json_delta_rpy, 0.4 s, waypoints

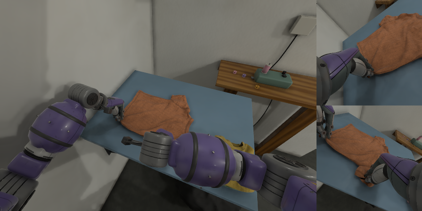R 386 50 32, -7 14 -99, 96 -28 -10, 0, tips 14 40 125, 22 51 126, 2 49 124, -12 47 122. L 508 240 33, -12 -2 -99, -96 28 11, 0, tips 15 -42 126, 22 -53 126, 5 -52 126, -13 -47 121. Base. Head 8 48. Camera 152 11 545, 66 9 -74, 14 -99 0

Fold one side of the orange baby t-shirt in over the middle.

{"right": {"position": {"x": 10.3, "y": -2.0, "z": 19.1}, "rotation": {"roll": -0.1, "pitch": 0.5, "yaw": 0.0}, "thumb": {"thumb_x": 7.1, "thumb_y": 45.0, "thumb_z": -27.4}, "index": {"index_x": -4.7, "index_y": -28.4, "index_z": -16.2}, "middle": {"middle_x": 2.8, "middle_y": -10.8, "middle_z": -6.3}, "ring": {"ring_x": 0.0, "ring_y": -0.1, "ring_z": 0.0}}, "left": {"position": {"x": -0.1, "y": 0.0, "z": -0.1}, "thumb": {"thumb_x": 6.6, "thumb_y": -47.7, "thumb_z": -28.6}, "index": {"index_x": -4.8, "index_y": 30.0, "index_z": -16.5}, "middle": {"middle_x": 0.1, "middle_y": 15.4, "middle_z": -8.4}, "ring": {"ring_x": 0.0, "ring_y": 0.1, "ring_z": 0.0}}, "base": {"forward": 0.0, "left": -0.1, "turn_left": 0.0}}
